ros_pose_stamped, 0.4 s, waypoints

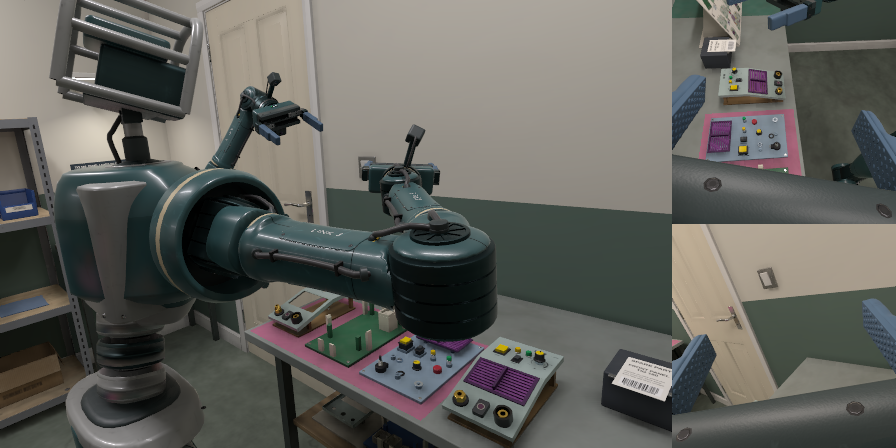R 456 -206 458, 79 61 9, 61 -78 -9, 110. L 424 65 541, -7 -90 -43, -97 17 -19, 110. Base. Camera -222 -724 547, 67 71 -22, 71 -70 -7
right_pose: {position: {x: 0.4562, y: -0.2058, z: 0.4583}, orientation: {x: -0.647, y: -0.188, z: -0.687, w: 0.270}}
right_gripper: {position: 0.1100}
left_pose: {position: {x: 0.4236, y: 0.0653, z: 0.5406}, orientation: {x: 0.503, y: -0.679, z: 0.402, w: 0.352}}
left_gripper: {position: 0.1100}
base: {forward: 0.0000, left: 0.0000, turn_left: 0.000}

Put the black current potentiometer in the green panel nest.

right_pose: {position: {x: 0.5064, y: -0.2088, z: 0.3268}, orientation: {x: -0.789, y: -0.042, z: -0.592, w: 0.158}}
left_pose: {position: {x: 0.4235, y: 0.0652, z: 0.5407}, orientation: {x: 0.503, y: -0.679, z: 0.402, w: 0.353}}
base: {forward: -0.0001, left: 0.0000, turn_left: 0.000}
